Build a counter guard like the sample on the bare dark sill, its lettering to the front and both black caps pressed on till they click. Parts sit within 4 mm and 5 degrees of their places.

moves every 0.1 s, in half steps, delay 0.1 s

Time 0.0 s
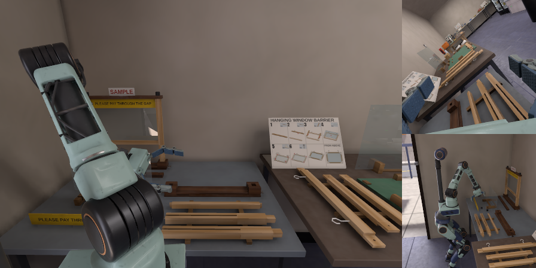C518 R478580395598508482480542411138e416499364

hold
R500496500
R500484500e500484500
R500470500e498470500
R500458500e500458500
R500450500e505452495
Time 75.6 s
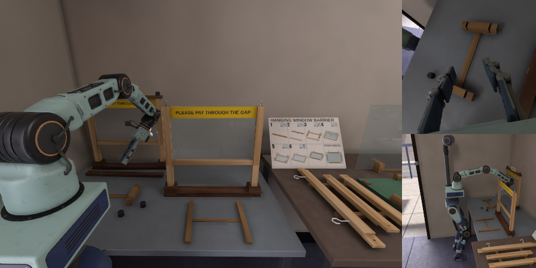C518 R395610481447575460456516588056e420516432

R450564594517556504500
R454564593519556504500
R462556581519550502500
R470546565516542500500
R480536544512530499500
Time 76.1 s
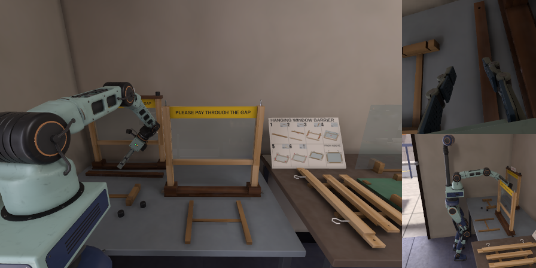C518 R383625503436576498499502600056e421520433

R488526528506516501500
R495514514504506499500
hold
R500500502
hold
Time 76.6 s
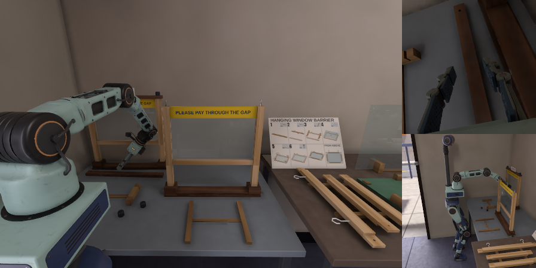C518 R381629506436577505506499600056e420522433

R499504502500500500497
R495514503
R488528503500502500500
R482540504
R480542503
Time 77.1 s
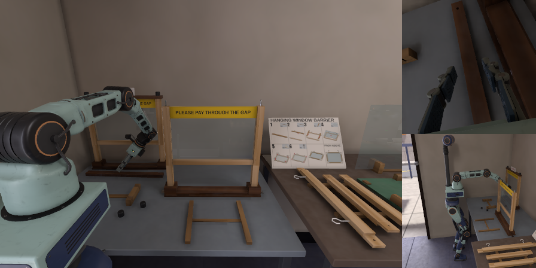C518 R379634507436577505507500600053e419527434

R484538504
R488528503
R492520502
R494514501
R496508501500500502500
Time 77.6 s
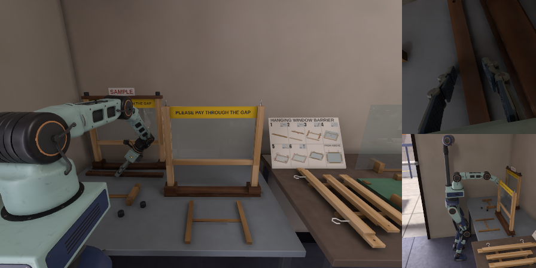C518 R376641507436577505507500600053e418534434

R498502500
hold
hold
R500500500500500500460
R500500500500500500460
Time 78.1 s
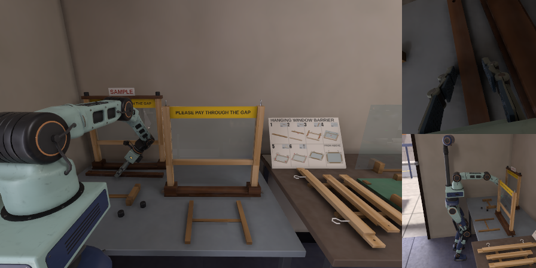C518 R376642507435576505507499600050e418534434

R500500500500500500460
R500500500500500500460
hold
hold
R500492500
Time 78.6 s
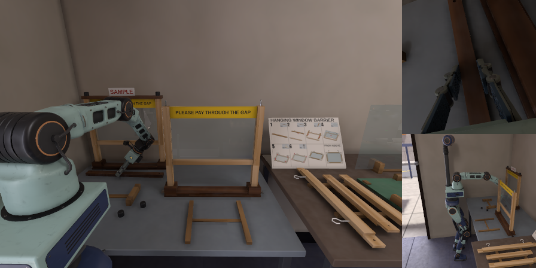C518 R376642507435576505507500600033e418534434

R500478500
R501466498
R503462495
R508462484500490500500
R516458465498476500500
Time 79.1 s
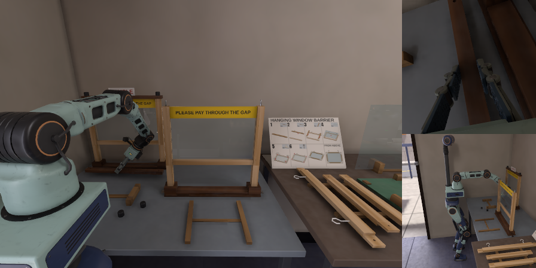C518 R376634506435576504505499600033e419526434

R528450446496462501500
R538438427496452501500
R546430415496446501500
R549426410496446501500
R551424412494448501500
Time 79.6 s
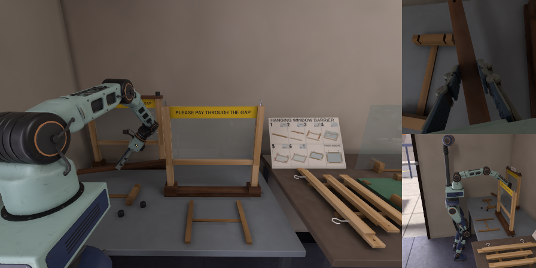C518 R387618487439576475463501593033e421515432

R553422413494448501500
R554422415496446501500
R555422419496446501500
R558420423496446499500
R560418424496446499500
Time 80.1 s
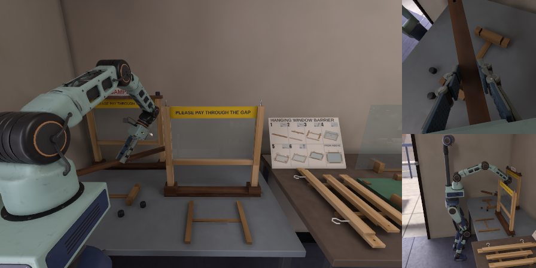C518 R401597465458575448424502565033e421498427

R561414428496446499500
R565412435496444499500
R565412443496444499500
R566412449498444499500
R567412455498444499500
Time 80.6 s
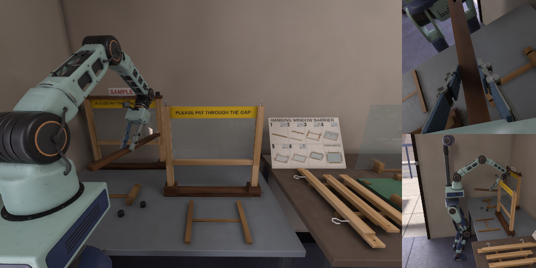C518 R419574448490574434402504519033e418481417

R567412461498444499500
R569412469498444499500
R570412475498444499500
R574412482498444500500
R575414488500444500500
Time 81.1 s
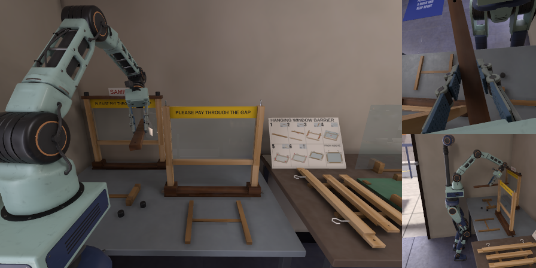C518 R437551440524574437405504468033e415465403

R579416494500444500500
R582418499500444500500
R586422506500446500500
R589426512498446500500
R592430517499446502500
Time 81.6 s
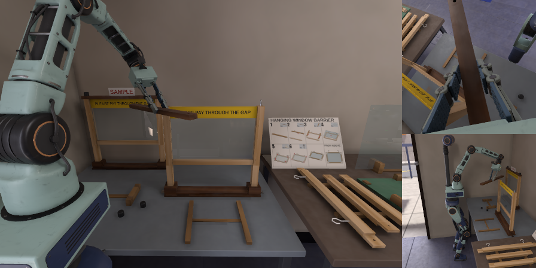C518 R460530441552575458434503425033e416453386

R598438524500446502500
R606448530500448502500
R610460538499450502500
R611472543499452502500
R612484547499456502500
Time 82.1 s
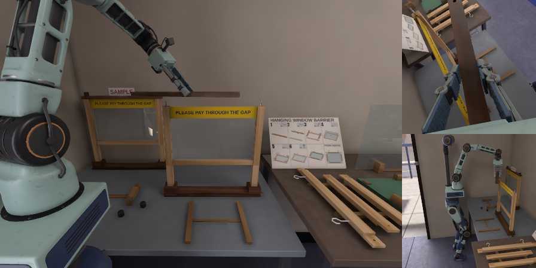C518 R488517450563576486476501403033e420450376

R610496548499462502500
R606508549499470502500
R588514543500482500500
R563518532
R539520524
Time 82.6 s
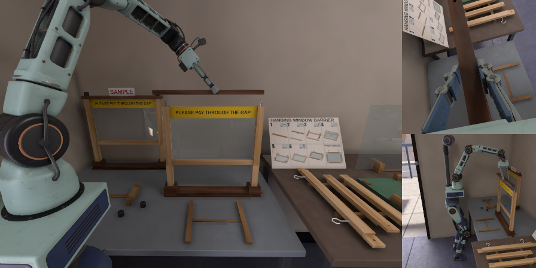C518 R513519461564577499499500400033e430455383

R524520515
R514516507
R505506503
hold
hold
hold
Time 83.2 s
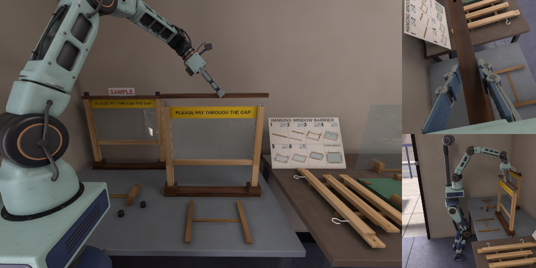C518 R517522463564577499499500400033e432457386

R500500500
R500504500500498500500
R500508500500498502500
R498510500
R498510500
R500510500
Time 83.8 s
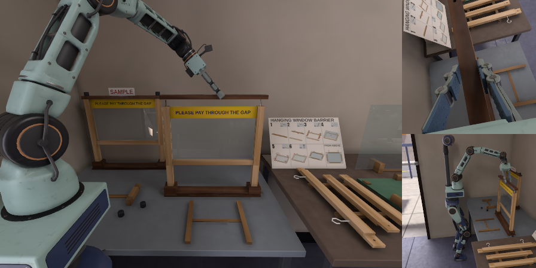C518 R517524463564577500500501400033e432457386

R500510498
R500510500
R500508500
R500508500
R500510498
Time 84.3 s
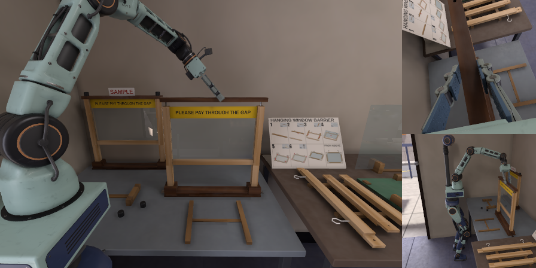C518 R517527463564577500499501400033e432457386

R500510498
R500510500
R498508500
R498508500
R500508500
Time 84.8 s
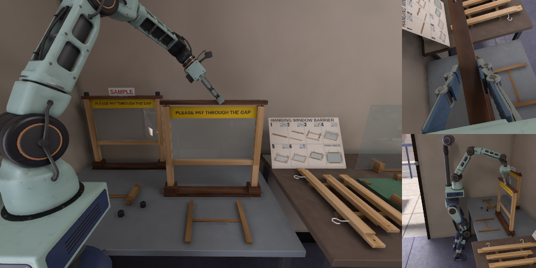C518 R517529463564577500499501400033e432457387

R500510500
R500510500
R500508500
R498506499
hold
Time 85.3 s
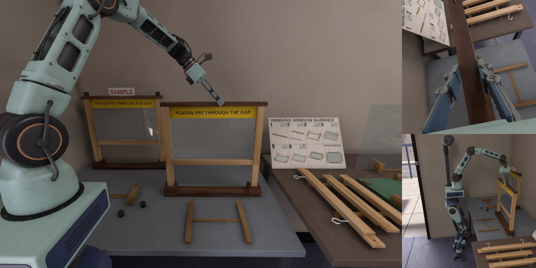C518 R517531463564577500499501400033e432457387

R500506500
hold
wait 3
R500506500500500500523
hold
R500504500
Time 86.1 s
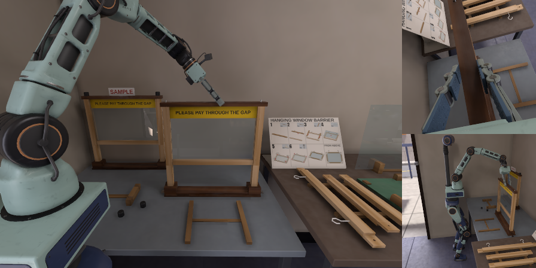C518 R517531463564577500499501400036e433457387

R500496500
R498482500
R498470500
R498460499500500502500
R497458495501502506500
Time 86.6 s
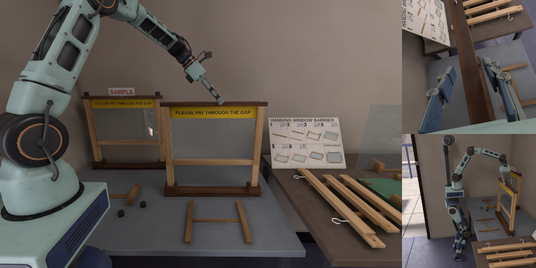C518 R517527463564577500499501400056e432457386

R482468476508504515500
R465486455512506524500
R445506433515510529500
R430526422516512533500
R420544424517512535500
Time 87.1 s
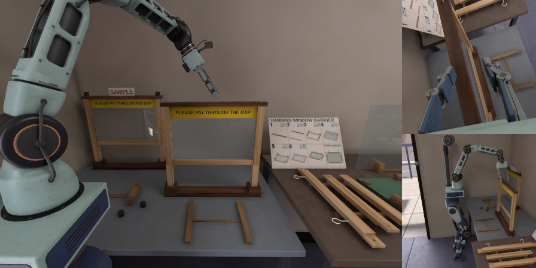C518 R508523452548587505493510401056e428449371

R420558433515512536500
R423574446512512534500
R426586458512512532500
R429594470512510532500
R433598477510510533500
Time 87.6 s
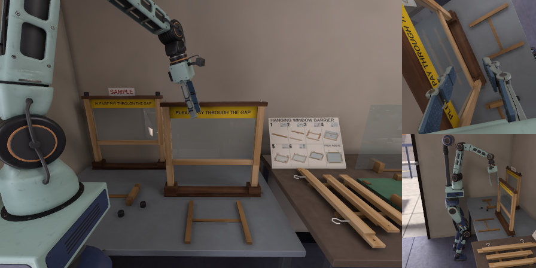C518 R487541437522597514478519404056e422445360

R439600486509510531500
R438604492509510529500
R441604495508510527500
R442604497506508527500
R442604499507508529500
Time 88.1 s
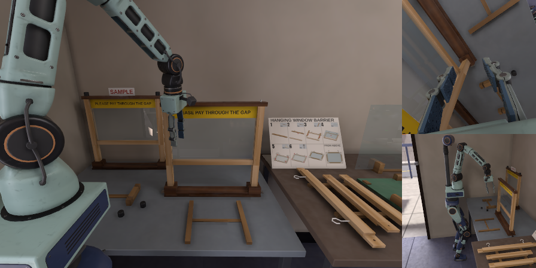C518 R471569434497598521463519409056e430448365

R442602499507508529500
R439602496507508529500
R437602496507508531500
R437600494508508533500e614564512
R436598491508508535500e626582503
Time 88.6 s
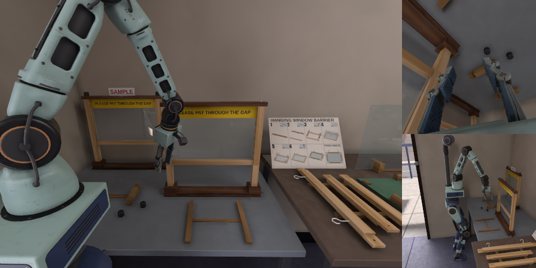C518 R455597433473592527452512413056e453460373

R436596491508506535500
R437594494508504533500
R449584502506504525500
R464570504504502518500
R477550506502502510500
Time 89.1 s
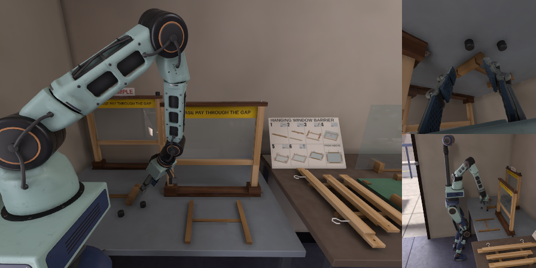C518 R439622431450579534446502416056e481488373

R487534505501502506500
R493518504
hold
hold
hold
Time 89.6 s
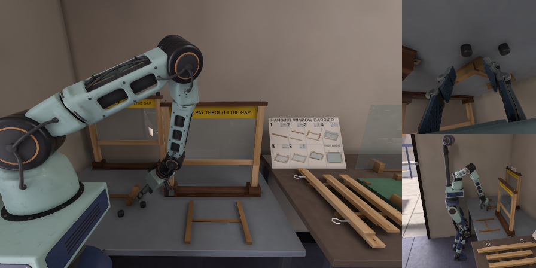C518 R436629432447577535445500416056e485494373

R495514503500500500490
R489530507e517536502
R484540512e520550506
R484542512e517550510
R486536510500500500500e511542512
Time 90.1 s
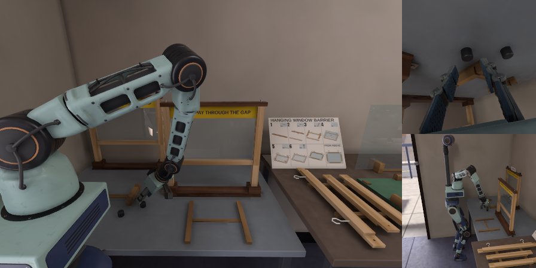C518 R434635434446577535446500416046e488503375

R489528507e508532508
R493520504500500500500e507526503
R497514503e507520496
R499508502e505510497
Re502504500
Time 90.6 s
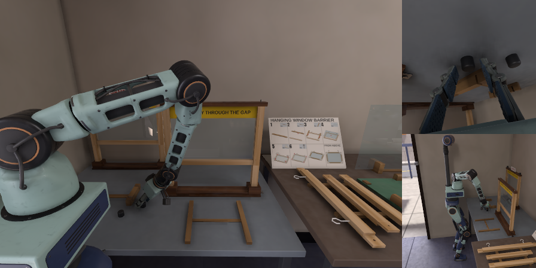C518 R432641435446577535446500416046e490510376

hold
hold
R500498500500500500460
R500500500500500500460
R500500500500500500460
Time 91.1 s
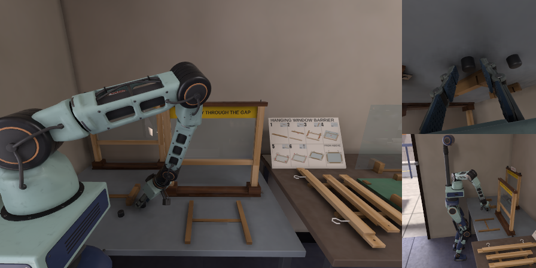C518 R432641435446577535446500416038e490510376

R500500500500500500461
hold
hold
R500498500
R500486500
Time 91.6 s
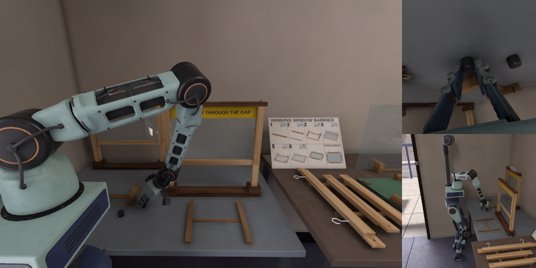C518 R432641435446577535446500416024e490509376

R500470500
R500450498
R502434500
R504414499
R504396501
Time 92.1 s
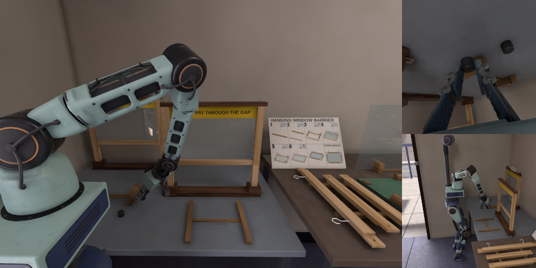C518 R432626435447577535445500416024e485494373

R506386501501500504500
R508384500501500506500e432398473
R508384500502500508500e429408470
R506384501504502507500e430418463
R508382498504502507500
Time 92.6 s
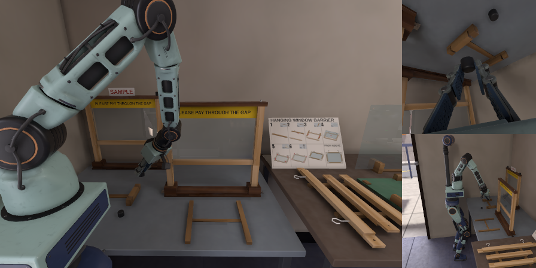C518 R434595436444575537444500417024e466467365

R508382498504502507500
R506384499504502507500
R506382501501504506500
R509382502501504504500
R510382506501504504500
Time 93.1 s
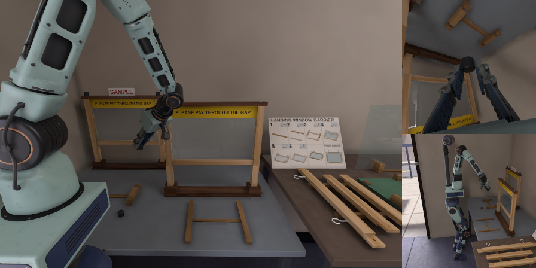C518 R436563435443572540442500419024e442450355

R515384513500504502500
R524388521500506502500
R535392533500506500500
R541400544500506498500
R551412558499506496500
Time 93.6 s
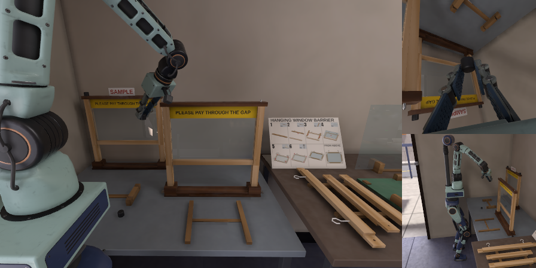C518 R443533442446573543438500422024e427445353

R557426569497508497500
R560444572497508495500
R557460569499506494500
R542476554
R530490538501504498500
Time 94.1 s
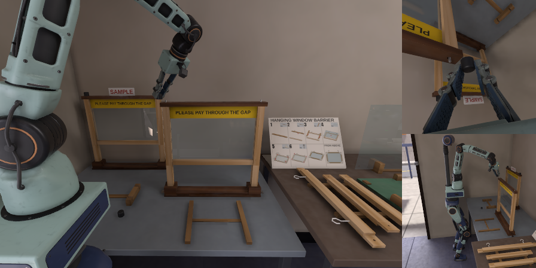C518 R456520459451576543435500424024e440450359

R520502524
R514506517
R509508510500500500500
hold
hold
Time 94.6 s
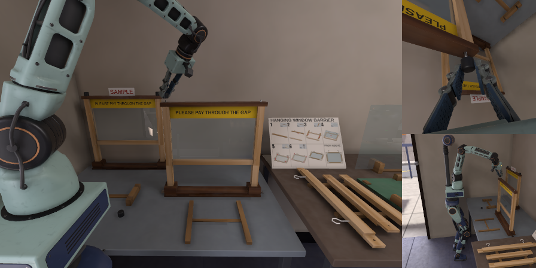C518 R459521463452576543434500425024e444452362

hold
hold
hold
R502504500
R502508500
R500510500
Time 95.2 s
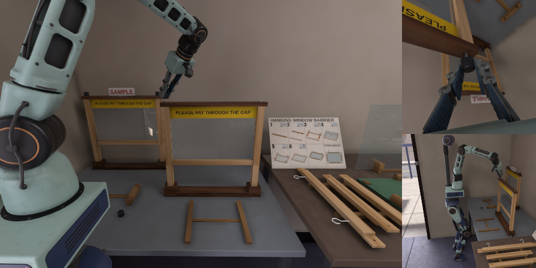C518 R460522463452576543434500425024e444452362

R500510500
R500510500
R500510500
R500510500
R500510500
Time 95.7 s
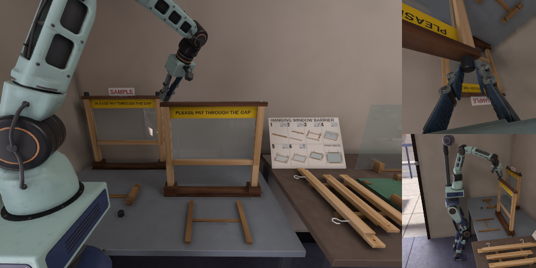C518 R460524463452576543434501425024e444452362

R500510500
R500510500
R502514500500500500500
R502516500
R500500502
